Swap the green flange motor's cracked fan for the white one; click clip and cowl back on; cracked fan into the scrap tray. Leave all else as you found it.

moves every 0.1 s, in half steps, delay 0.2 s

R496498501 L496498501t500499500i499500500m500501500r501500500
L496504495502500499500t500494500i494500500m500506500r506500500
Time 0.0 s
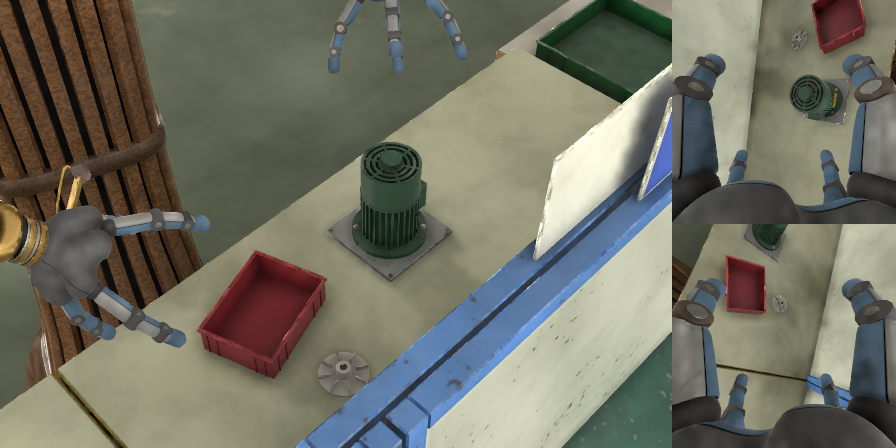C548 R430744444562574526541498409196t500390679i609500679m500609679r391500679e308756452 L521747565507570429401510500195t500610679i610500679m500390679r390500679e440753660

L495512485503502497500t500488500i488500500m500512500r512500500
L495520475509508492500t500489500i488500500m500512500r512500500
R498500501 L493524467518512487500t500491500i489500500m500511500r511500500
L490528464521516485500t500494500i489500500m500511500r511500500
L491532465524518485500t500495500i489500500m500511500r511500500
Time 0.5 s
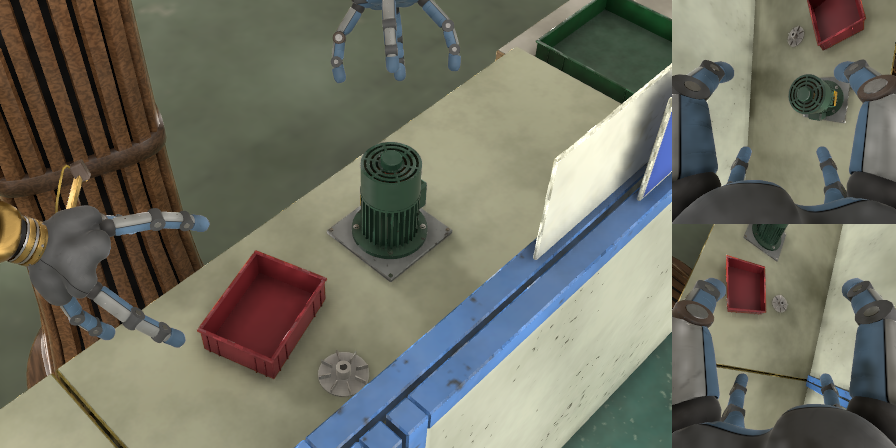C548 R430744444562574526541498409196t500390679i609500679m500609679r391500679e308756452 L520750561507573432401514505175t500597679i597500679m500403679r403500679e441753659

L491532465524518485500t500495500i489500500m500511500r511500500
L493532467524518485500t500493500i489500500m500511500r511500500
L491534468525520486500t500492500i496500500m500504500r504500500
L492536470524520488500t500491500i496500500m500504500r504500500
L492538472524520488500i499500500m500501500r501500500
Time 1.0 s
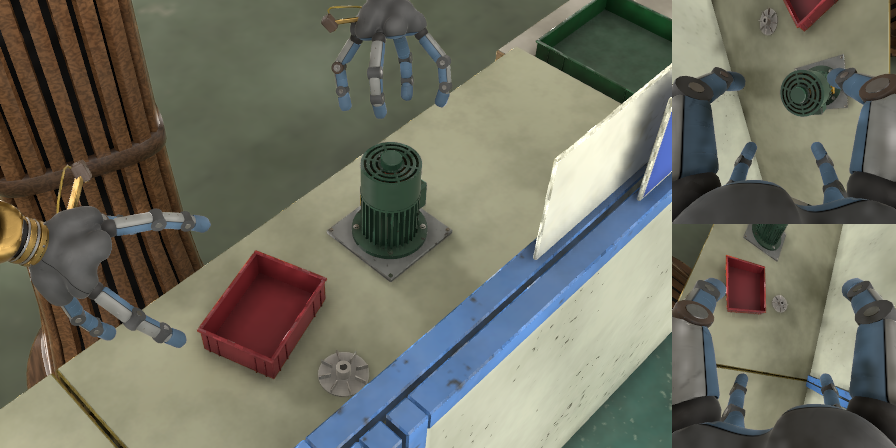C548 R430744444562574526541498409196t500390679i609500679m500609679r391500679e308756452 L519760552508586449407524526148t500587679i581500679m500419679r419500679e455749660

L492540475523520490500t500496500i487500499m500513499r513500499
L493536480518516493500t500501500i498500500m500502500r502500500
L495530485512510495500t500499500i498500500m500502500r502500500
L495518494t500498499i505500500m500495500r495500500
Lt500497500
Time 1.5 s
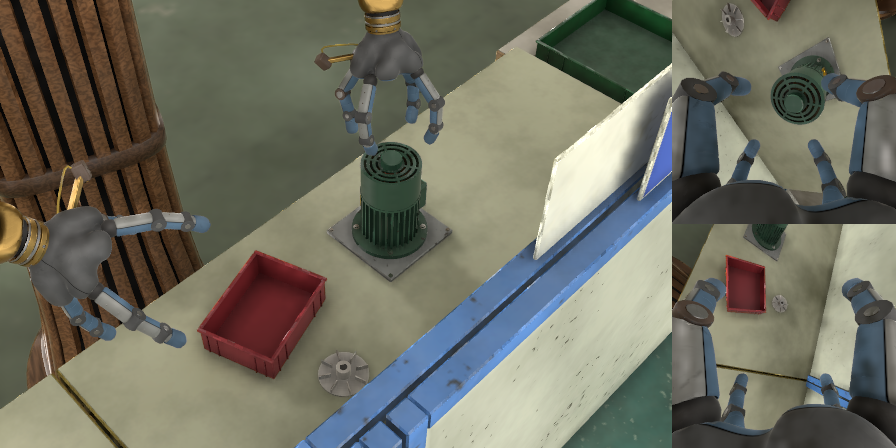C548 R430744444562574526541498409196t500390679i609500679m500609679r391500679e308756452 L518771545508594466415524547135t500581679i574500679m500426679r426500679e471744657

L496498501
hold
hold
hold
hold
L496496501
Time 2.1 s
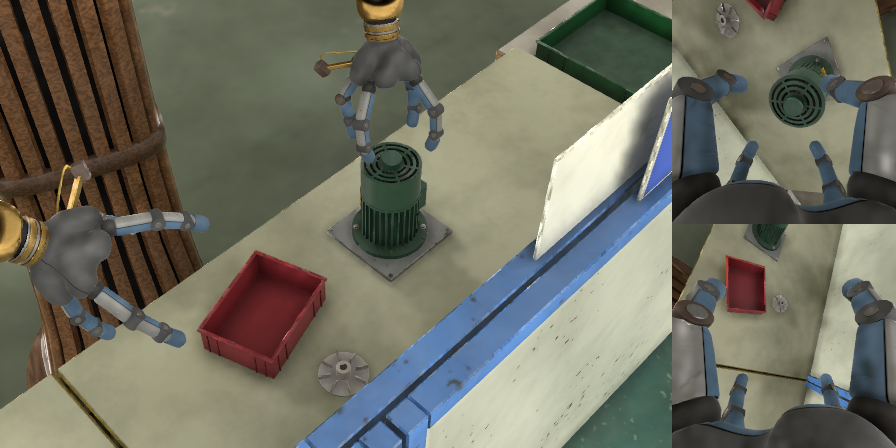C548 R430744444562574526541498409196t500390679i609500679m500609679r391500679e308756452 L518773544508594467416524548135t500578679i577500679m500423679r423500679e472745656

hold
hold
L497500503
L497512503
L497530503
L498548501
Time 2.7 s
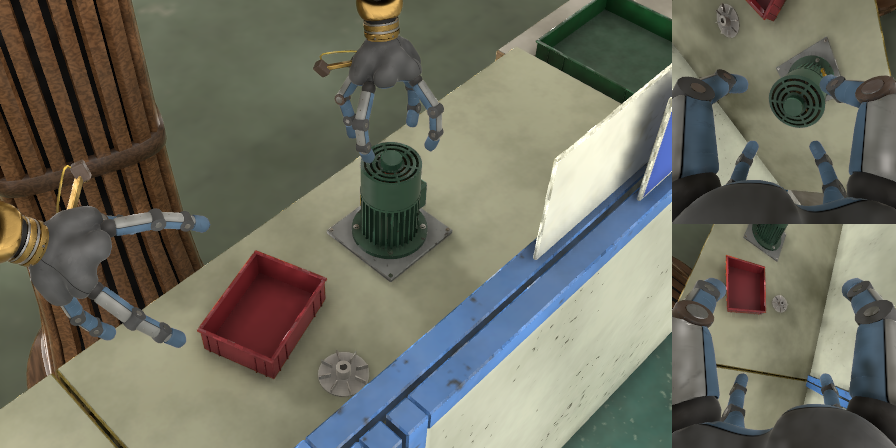C548 R430744444562574526541498409196t500390679i609500679m500609679r391500679e308756452 L518773544508594467416524548135t500578679i577500679m500423679r423500679e472745657

L498562501
L497568503
L496562501
L496550501
L497536503
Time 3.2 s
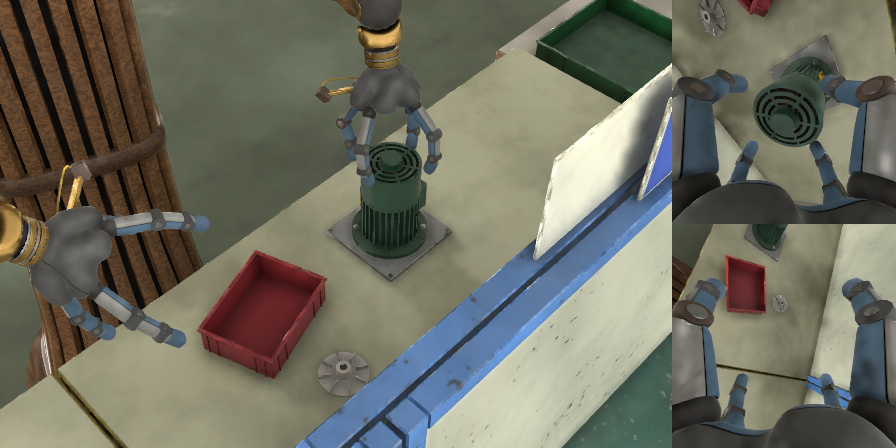C548 R430744444562574526541498409196t500390679i609500679m500609679r391500679e308756452 L518789545508594467416524548135t500578679i577500679m500423679r423500679e465749656

L497518503
hold
hold
Lt500498499i497500500m500503500r503500500
Lt500495499i495500500m500505500r505500500
Lt500495500i495500500m500505500r505500500
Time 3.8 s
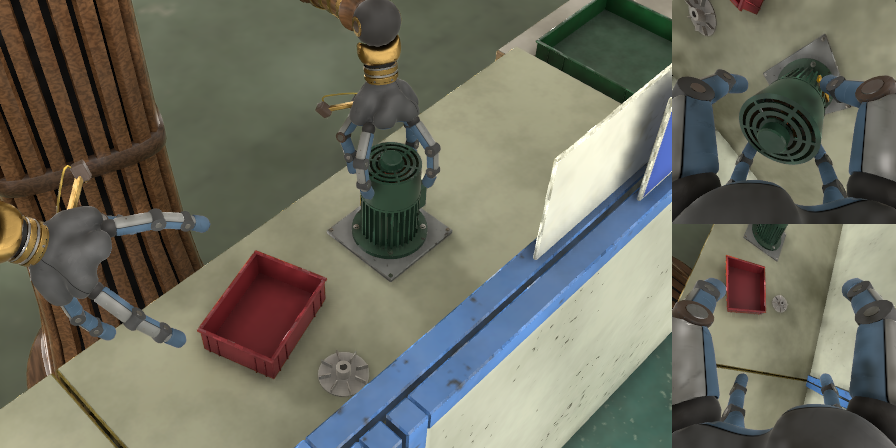C548 R430744444562574526541498409196t500390679i609500679m500609679r391500679e308756452 L518796545508594467416524548135t500578679i577500679m500423679r423500679e461751656

Lt500495500i495500500m500505500r505500500
Lt500495500i495500500m500505500r505500500
Lt500495500i495500500m500505500r505500500
Lt500495500i495500500m500505500r505500500
Lt500495500i495500500m500505500r505500500
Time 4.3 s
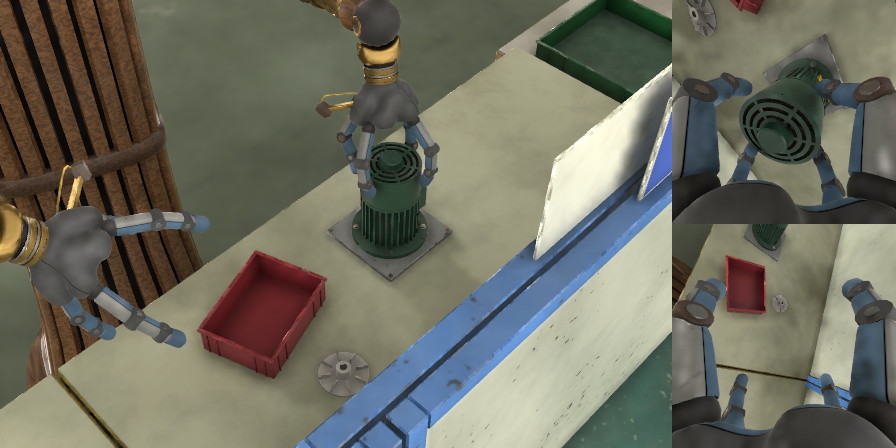C548 R430744444562574526541498409196t500390679i609500679m500609679r391500679e308756452 L518796545508594467416524548120t500570678i570500679m500430679r430500679e461751656

Lt500495500i495500500m500500501r505500500
Lt500495500i495500500m500499500r500500501
Li493500499m500508499r507500499
Lt500485497i477500495m500526495r524500495
Lt500475493i463500489m500540489r539500489
Lt500472492i459500487m500543487r542500487
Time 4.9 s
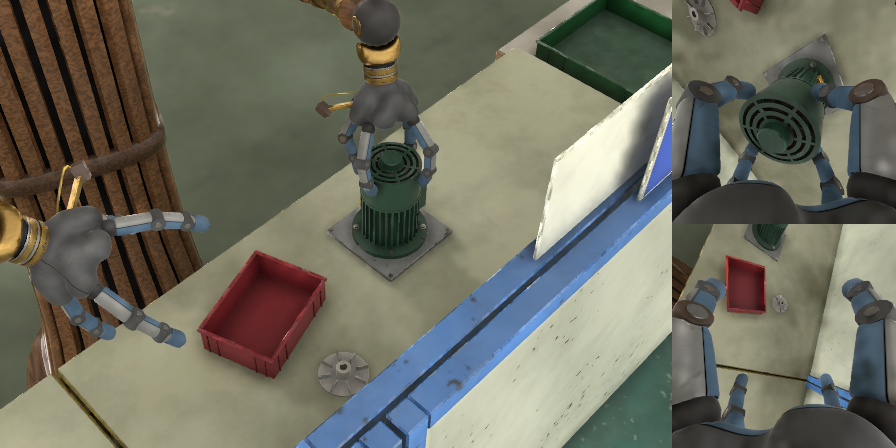C548 R430744444562574526541498409196t500390679i609500679m500609679r391500679e308756452 L518796545508594467416524548112t500564679i565500679m500433679r433500679e461751656

Li460500488
hold
hold
L497488503
L497478503
L497464503
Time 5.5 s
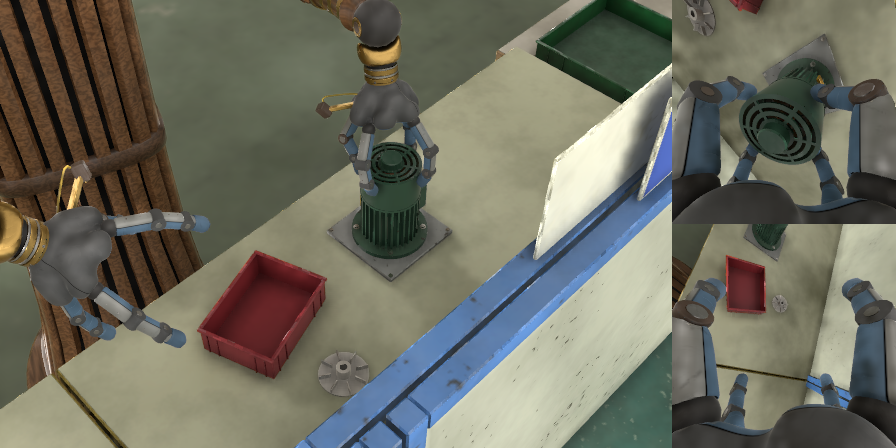C548 R430744444562574526541498409196t500390679i609500679m500609679r391500679e308756452 L518796544508594467416524548108t500562678i563500678m500434678r435500678e461751656

L497456503e520488502
L496444501e530484501
L500430503
L513430518
L530440538
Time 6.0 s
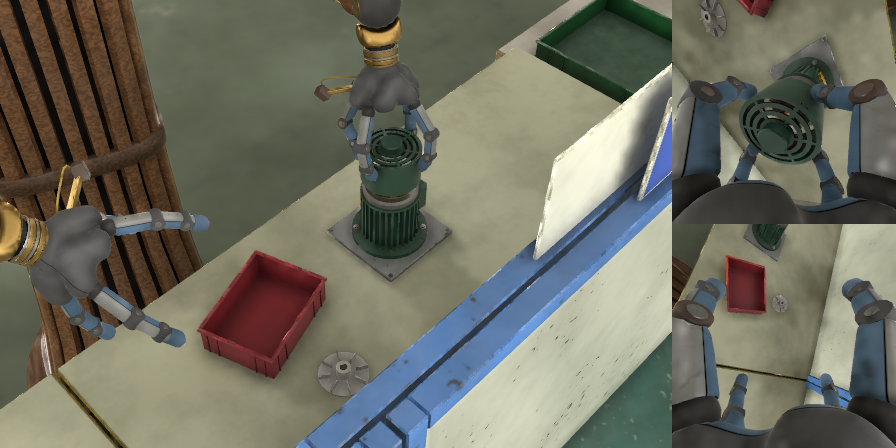C548 R430744444562574526541498409196t500390679i609500679m500609679r391500679e308756452 L518785545508594467416524548108t500563678i563500678m500435678r435500678e465749657

L548464559
L559488575e474506507
L565498582e470514502
L563500580e484494511
L563502580
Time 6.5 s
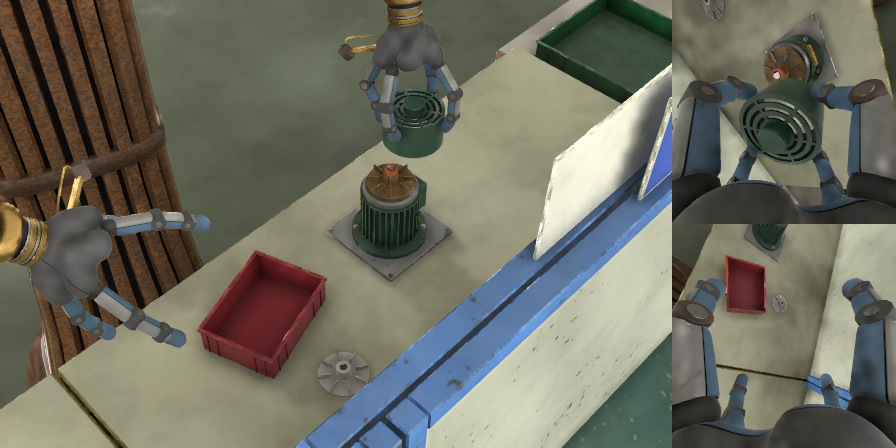C548 R430744444562574526541498409196t500390679i609500679m500609679r391500679e308756452 L530775559508594466416524548108t500563678i563500678m500435678r435500678e466744660

L565508579
L562520576
L557536572e491516492
L548556562e484542472
L536576548e484538475
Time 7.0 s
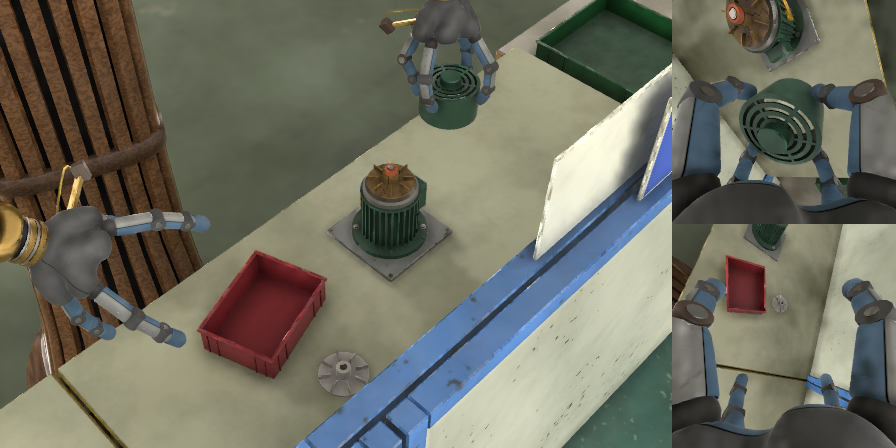C548 R430744444562574526541498409196t500390679i609500679m500609679r391500679e308756452 L546777578507594466416524548108t500563678i563500678m500435678r435500678e463741664

L524588534e483530480
L514596522
L506600510
L500600503
L496594498
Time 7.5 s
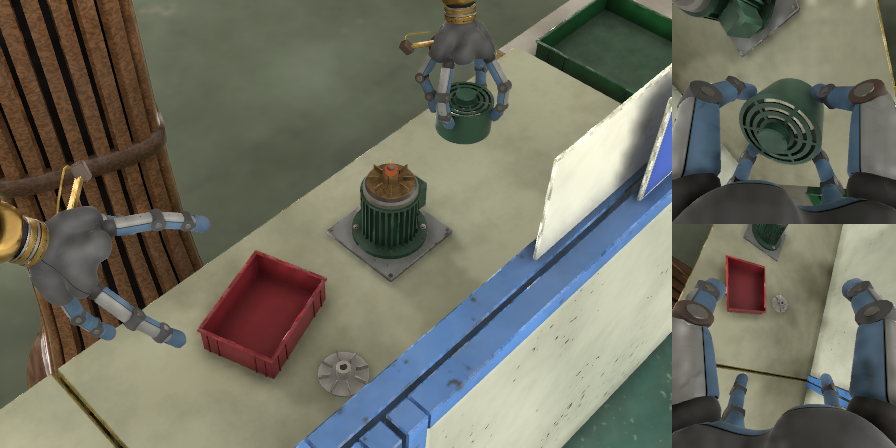C548 R430744444562574526541498409196t500390679i609500679m500609679r391500679e308756452 L556799590507594466416524548108t500563678i563500678m500435678r435500678e458750658

L495582497e492514488
L494560500e497504497
L497538503e499504496
L498524501
L497516500
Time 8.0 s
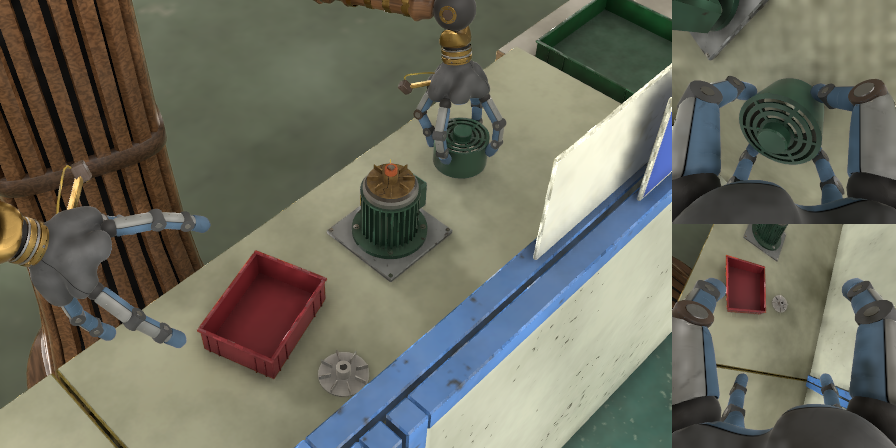C548 R430744444562574526541498409196t500390679i609500679m500609679r391500679e308756452 L556824591508594467416524548108t500563678i563500678m500435678r435500678e455755654

hold
L496498501
hold
hold
L498498501t500479495i469500492m500532492r532500492
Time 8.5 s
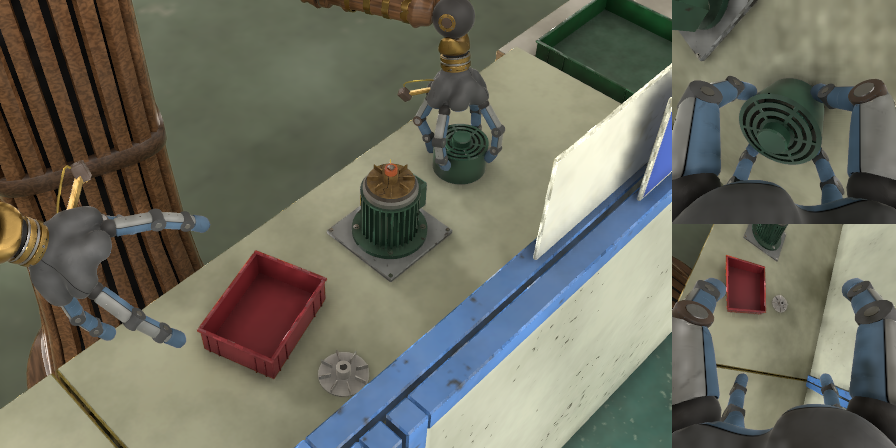C548 R430744444562574526541498409196t500390679i609500679m500609679r391500679e308756452 L556827590508594467416524548108t500562678i563500678m500435678r435500678e454756653

Lt500493499i489500499m500511499r511500499
Lt500501500i501500500m500500501r499500500
Lt500501500i501500500m500499500r499500500
Lt500502500i501500500m500499500r499500500
Lt500502500i501500500m500499500r498500500
Lt500506500i505500500m500495500r495500500
Lt500511500i512500500m500488499r488500500
Lt500511500m500490499r490500500
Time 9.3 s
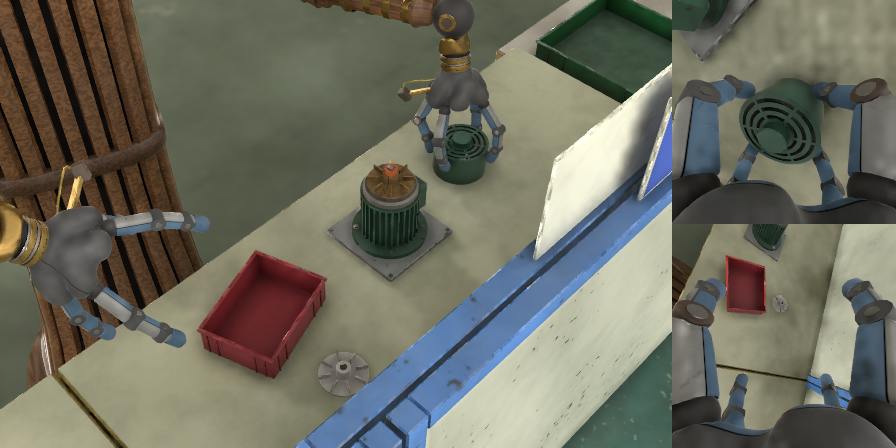C548 R430744444562574526541498409196t500390679i609500679m500609679r391500679e308756452 L556828591508594467416524548115t500566678i566500679m500431679r432500678e454756653

Lt500507500m500495500r495500500
Lr499500500
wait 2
L498484501
L498468501
L497444503
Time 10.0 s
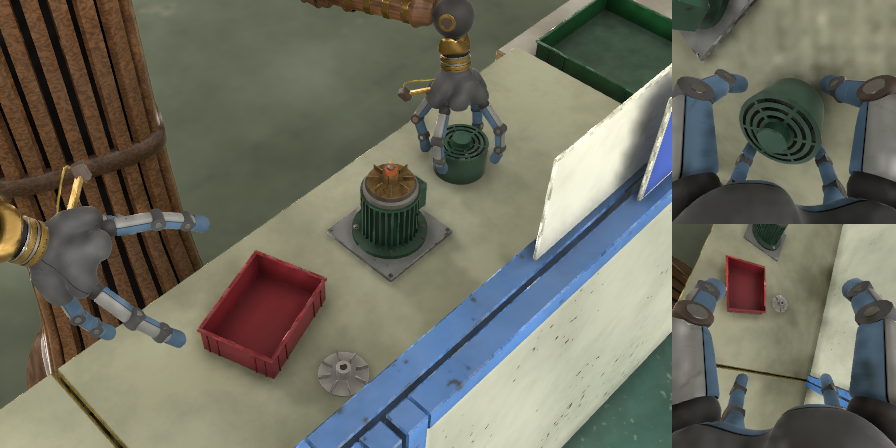C548 R430744444562574526541498409196t500390679i609500679m500609679r391500679e308756452 L556828591508594467416524548136t500578679i578500679m500422679r422500679e454756653

L496422501
L497406500
L497398500t500497500i497500500m500503500r503500500
L496396498504500502500t500491500i491500500m500508500r509500500
L493398492508500503500t500487500i488500500m500512500r512500500
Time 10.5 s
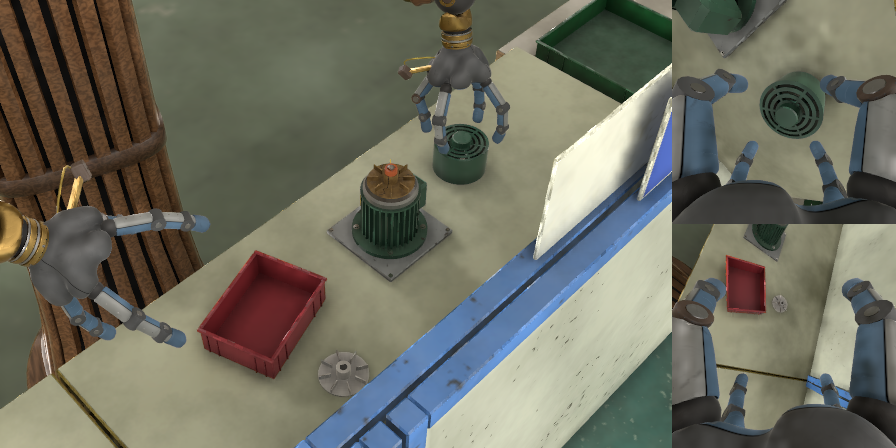C548 R430744444562574526541498409196t500390679i609500679m500609679r391500679e308756452 L556811591508594467416524548136t500578679i578500679m500422679r422500679e456752657

L482402479511502504500t500488500i488500500m500512500r512500500
L469410464513502502500t500488500i488500500m500512500r512500500
L454430447514500504500t500489500i488500500m500512500r512500500
L443452433512500505500t500489500i488500500m500512500r512500500
L435474424512500505500t500489500i488500500m500512500r512500500
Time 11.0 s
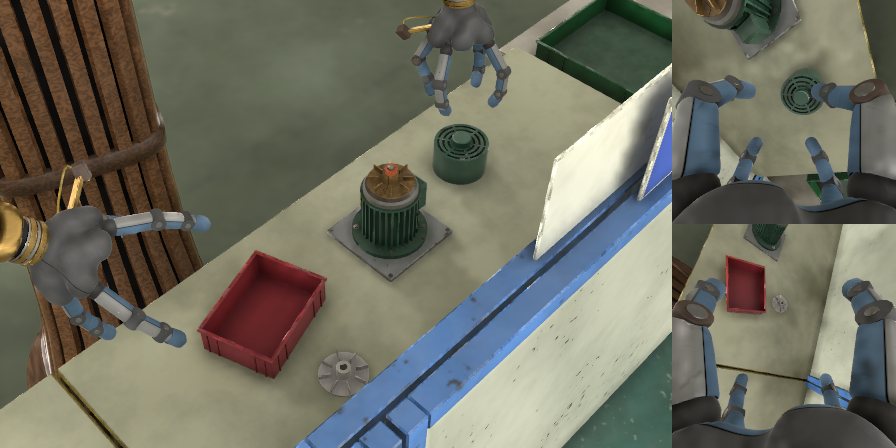C548 R430744444562574526541498409196t500390679i609500679m500609679r391500679e308756452 L553784586507597475415519550107t500562679i564500679m500436679r436500679e466741663

L432488421514500504500t500489500i488500500m500512500r512500500
L432496421514502504500t500489500i488500500m500512500r512500500
L432498421512502505500t500498499i496500499m500504499r504500499
L432498421512500505500t500489496i484500494m500517494r516500494
L432500421514500504500t500497500i496500500m500504500r503500500
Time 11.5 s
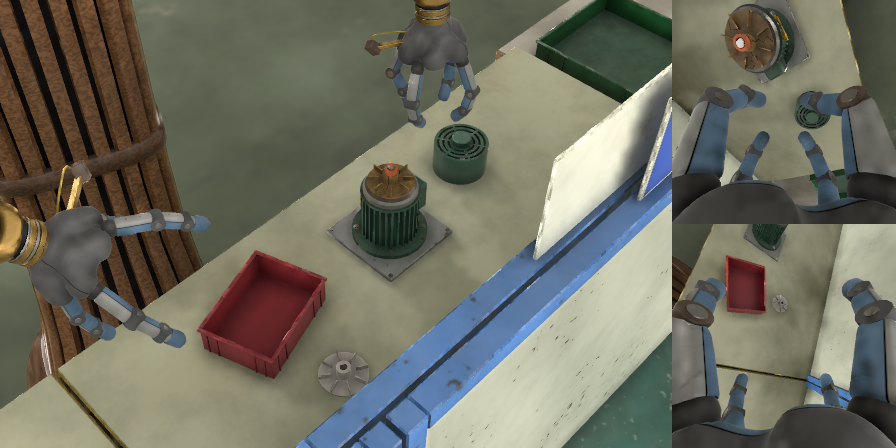C548 R430744444562574526541498409196t500390679i609500679m500609679r391500679e308756452 L538777568504599487415510551074t500546679i547500679m500452679r453500679e479739657

L438508427511500504500t500493498i490500497m500510497r510500497
L445516439507500502500t500504502i505500503m500495503r495500503
L463522463504502502500t500498500i496500499m500504499r504500499
L483522486t500490497i486500495m500515495r514500495
L493514498t500501501i500500501m500500501r500500501
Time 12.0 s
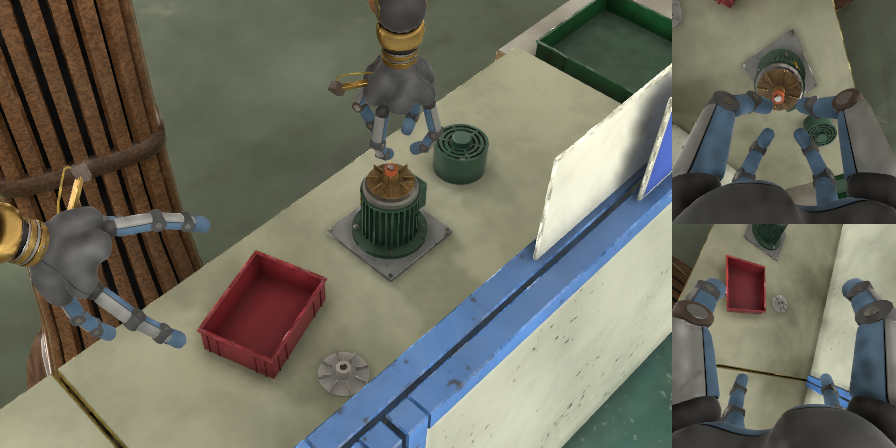C548 R430744443562574526541498409196t500390679i609500679m500609679r391500679e308756452 L520780546501600500414501552053t500537677i535500676m500465676r465500676e493743642

Li507500503m500492503r493500503
Lm500488504
Li506500502
Rt500503500i498500500m500498500r502500500 L497500500t500498501i498500501m500502501r501500501
Rt500508500i492500500m500492500r508500500 L499512498t500496500i496500500m500504500r504500500
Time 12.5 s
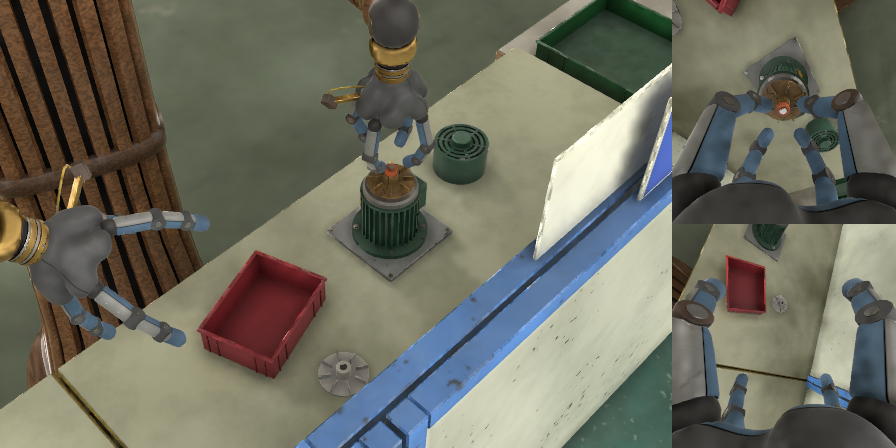C548 R430744444562574526541498409196t500390679i609500679m500609679r391500679e308756452 L518783544500600500415500552057t500539678i537500678m500462678r463500678e493744640

Rt500512500i488500500m500488500r512500500 L499522498t500495500i495500500m500505500
Rt500510500i489500500m500489500r511500500 L498528501t500495500i495500500m500506500r505500500
Rt500508500i489500500m500489500r511500500 L498528501t500495500i495500500m500505500r504500500
Rt500505500i489500500m500489500r511500500 L497524500t500495500i495500500m500505500r504500500
Rt500505500i489500500m500489500r511500500 L496518501t500495500i495500500m500506500r505500500
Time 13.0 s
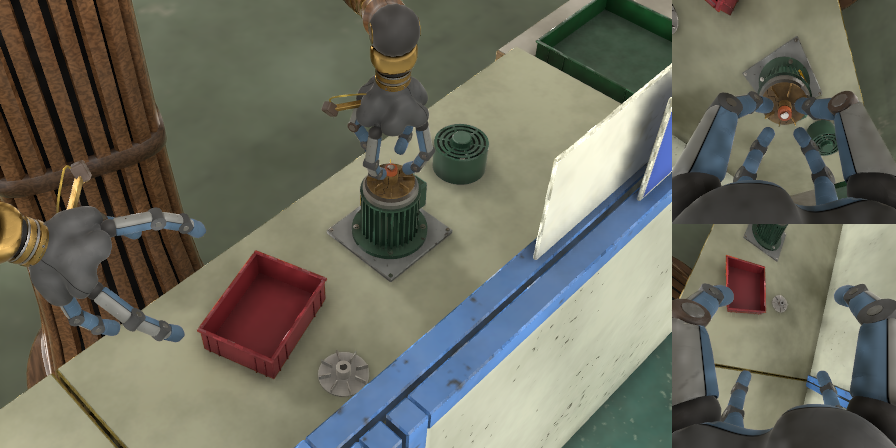C548 R430744444562574526541498409179t500401679i599500679m500599679r401500679e308756452 L518787544500600500415500553050t500535679i535500679m500465679r465500678e492746640

Rt500506500i489500500m500489500r511500500 L497510503t500495500i495500500m500505500r505500500
Rt500507500i489500500m500489500r511500500 Lt500495500i495500500m500506500r505500500
Rt500508500i489500500m500489500r511500500 Lt500495500i494500500m500506500r505500500
Rt500509500i489500500m500489500r511500500 Lt500495500i494500500m500506500r505500500
Rt500509500i489500500m500489500r511500500 Lt500495500i494500500m500506500r505500500
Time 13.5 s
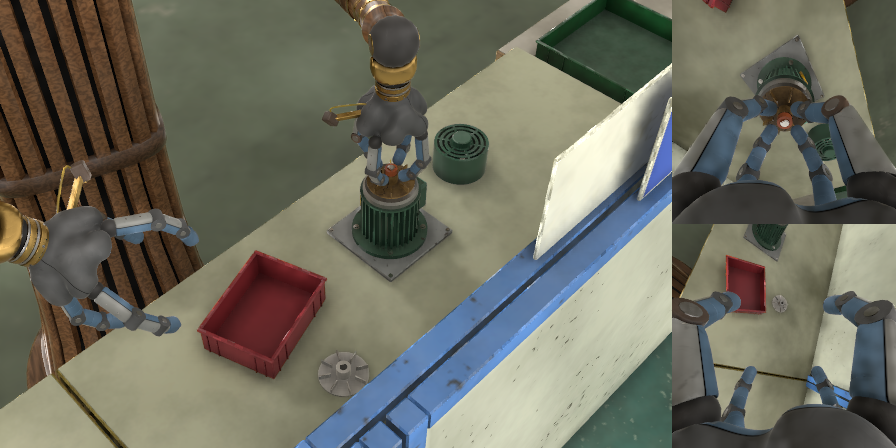C548 R430744444562574526541498409149t500412679i581500679m500581679r419500679e308756452 L518792544500600500415500552033t500526679i527500679m500474679r472500679e490747641

Rt500509500i488500500m500488500r512500500 Lt500495500i494500500m500506500r505500500
Rt500509500i488500500m500488500r512500500 Lt500495500i494500500m500506500r505500500
Rt500509500i488500500m500488500r512500500 Lt500499500i494500499m500501499r505500500
Rt500511500i487500500m500487500r513500500 Lt500495497i492500496m500509495r507500496
Rt500512500i487500500m500487500r513500500 Lt500485491i479500486m500524485r521500487
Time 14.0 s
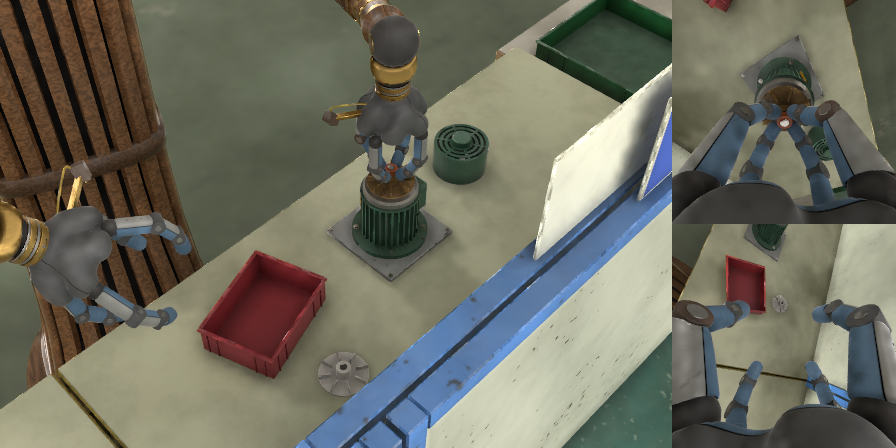C548 R430744444562574526541498409118t500426679i564500679m500564679r436500679e308756452 L518792544500600500415500552020t500520679i519500680m500480680r478500679e490747641

Rt500512500i487500500m500487500r513500500 Lt500476485i467500476m500536476r533500477
Rt500513500i494500500m500494500r506500500 Lt500474483i463500473m500539472r537500474
Rt500513499i494500499m500494499r506500499 Li464499473r536500474
Rt500513499i496500499m500496499r504500499
Rt500503499i492500498m500492498r508500498
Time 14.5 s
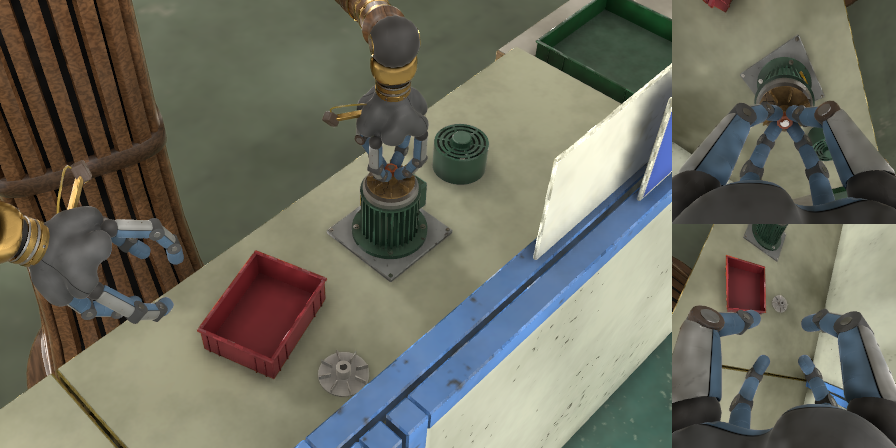C548 R430744444562574526541498409082t500445679i546500679m500546679r454500679e308756452 L518792544500600500415500553016t500518678i516501678m500482679r481500678e490747641

Rt500509497i480500494m500480494r520500494
R494498502t500503501i500500501m500500501r500500501 L496494501
R493496504t500508499i494500498m500494498r506500498
Rt500499502i510500503m500510503r490500503
R496498501
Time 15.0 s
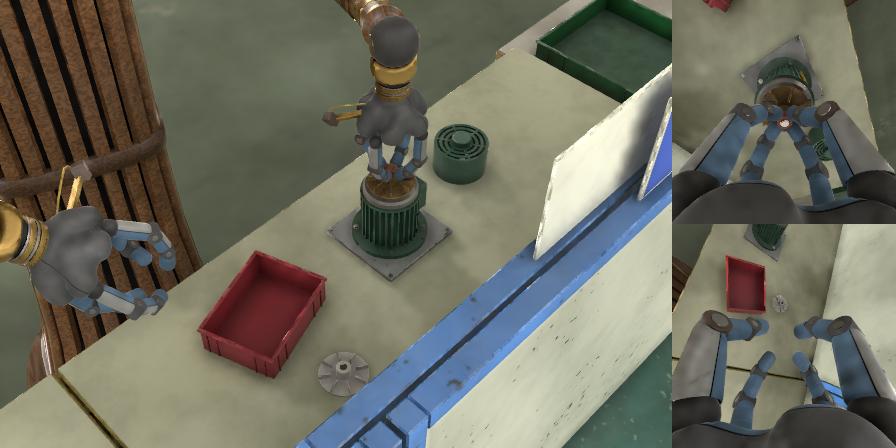C548 R430744444562574526541498409056t500458677i533500676m500533676r467500676e308756452 L518792544500600500415500553016t500518678i516500678m500482679r481500678e490747641

Ri507500502m500507502r493500502
Rt500499500
R501500507 L496490501
R510504518 L496480501
R524510534 L496470501
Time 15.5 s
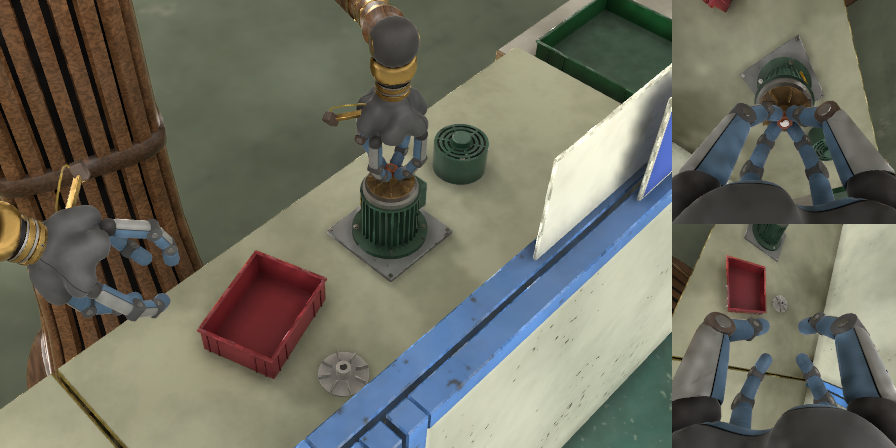C548 R429744444562574526541498409064t500458679i541500679m500541679r459500679e308756452 L518792544500600500415500553016t500518678i516500678m500482679r481500678e490747641

R540516550 L497466503
R553520562497500500500 L504460507
R562522573496498501500e545504501 L512446514
R565522576491494505500 L530450532496500495500
R565522576487490509500 L550472555490500488500
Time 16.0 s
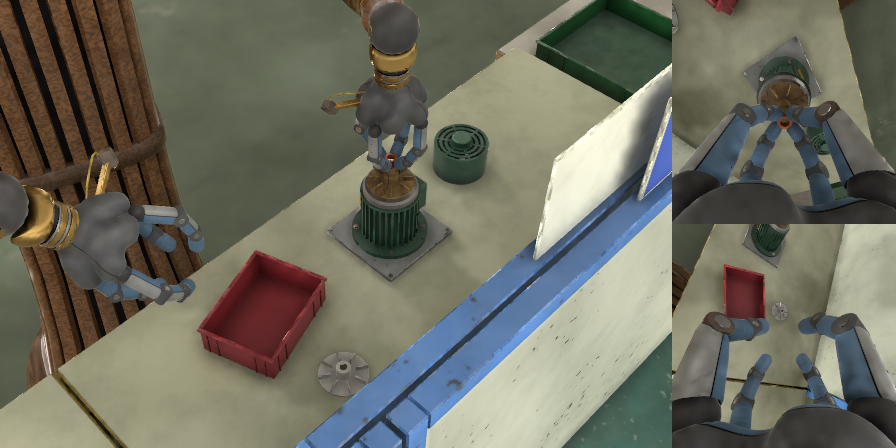C548 R439748454562574526541497409064t500458679i542500679m500542679r458500679e314759454 L518785544500600500415500553016t500518678i516500678m500482679r481500678e492745640

R565520579484486511500 L561490574486498480500
R563520580482484513500e584460472 L563496580483500477500
R564520577482484513500e590454476 L564498577481500474500
R565522576482484513500e598454485 L567500575482500473500
R564524574483484514500e604454492 L567500575482500473500e392538521
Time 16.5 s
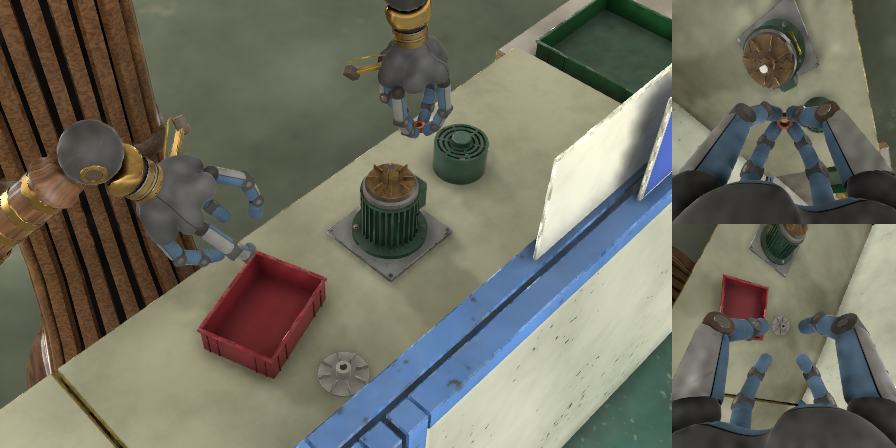C548 R457754475552583522551491414064t500458679i542500679m500542679r458500679e333752449 L533778559512599490416515552016t500518678i516500678m500482679r481500678e480741655

R565524576483482514500e608452503 L567500575481500474500e393550505
R567522575485482513500e611452513 L567500575481498474500
R565520576486482515500e612452523 L566500577482498473500
R565522579486482515500e612450533 L564500574484500475500
R565522579486482515500 L559498568485500479500
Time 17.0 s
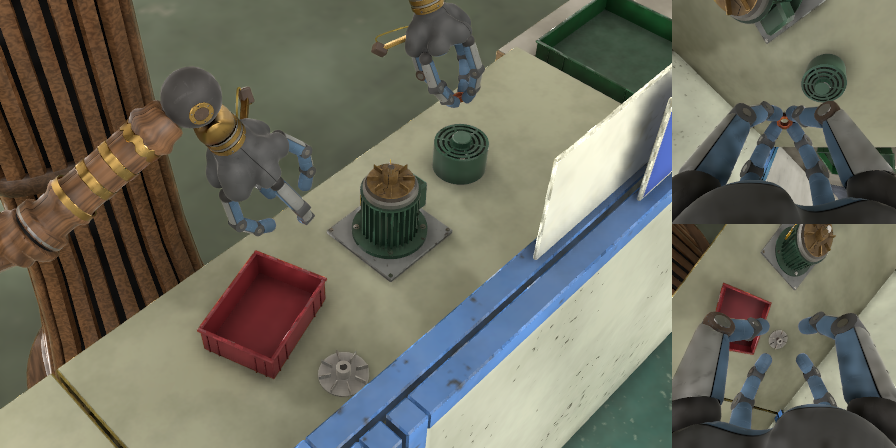C548 R476762496536592515566486426064t500458679i542500679m500542679r458500679e362739448 L552778579535590474423543546016t500518678i516500678m500482679r481500678e453747662

R565522576486482515500 L547498555490500485500
R567522575489482515500 L533500538i465500474r536499474
R567522575489480515500e602448573 L517498520497498497500
R565522576489480515500e598446584 L505498506
R565522576492482515500e593450599
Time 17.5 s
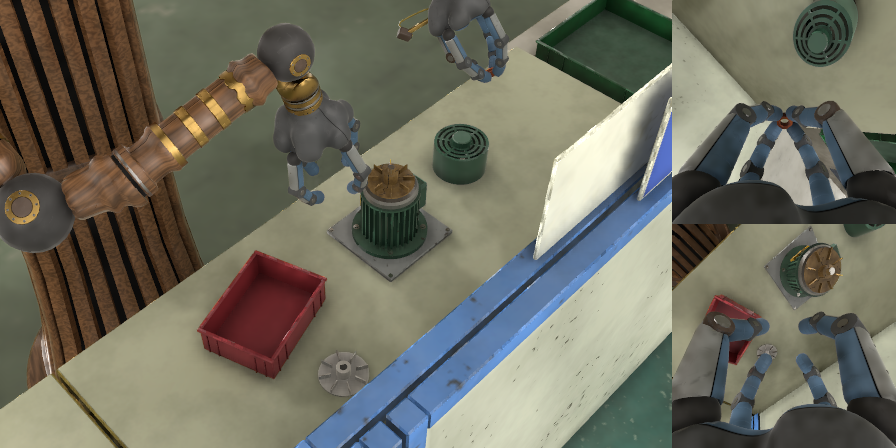C548 R494769517518598508580490441064t500458679i542500679m500542679r458500679e392726462 L568778595548580465431559541016t500518678i516500678m500482679r481500678e443749663

R562526576492482515500e586454613
R557532570492484512500e572462615
R551540562495490507500e556474608
R538540544497494503500
R521534524
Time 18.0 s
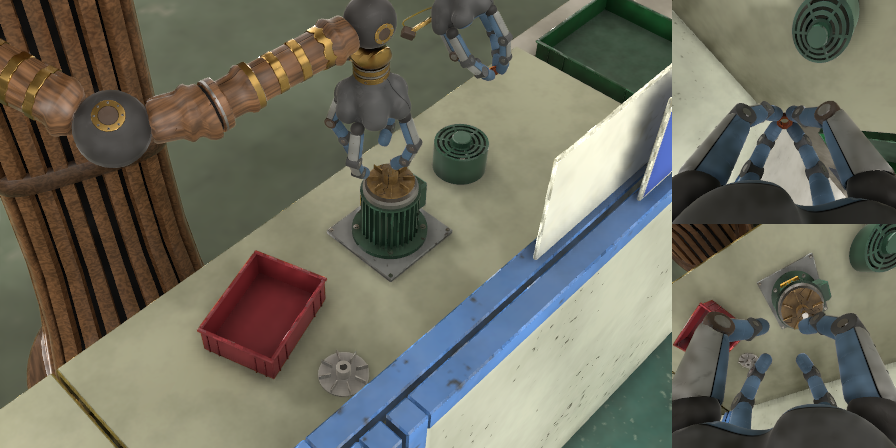C548 R510775535503600502589498455064t500458679i542500679m500542679r458500679e417712490 L569778596548580464431560540016t500518678i516500678m500482679r481500678e443749663

R508520509
R500508500
hold
L497498503
hold
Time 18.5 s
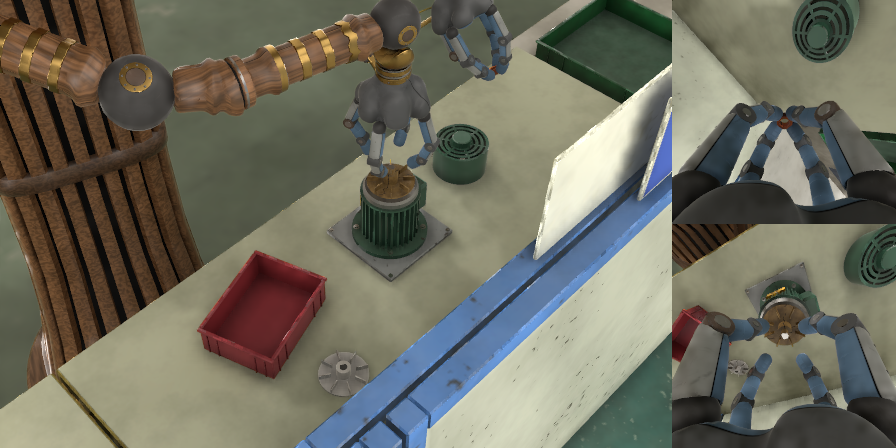C548 R518784544499600500591500459064t500458679i542500679m500542679r458500679e422711503 L569778596548580464431560540016t500518678i516500678m500482679r481500678e443749663

hold
hold
hold
L497500500
hold
hold
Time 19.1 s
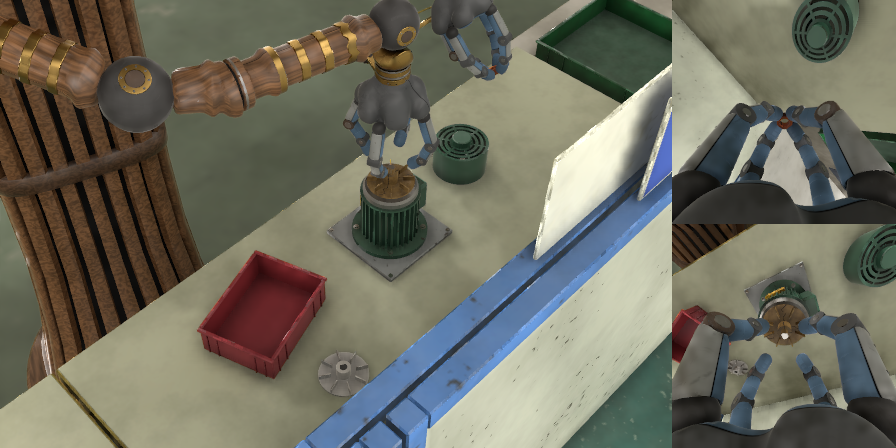C548 R518784544500600500591500459064t500458679i542500679m500542679r458500679e421711502 L569778596548580464431560540016t500518678i516500678m500482679r481500678e443749663

hold
R497508503
R497518503t500503500i498500500m500498500r502500500
R497526503t500505500i495500500m500495500r505500500
R497528503t500505500
R497528503t500505500i495500500m500495500r505500500
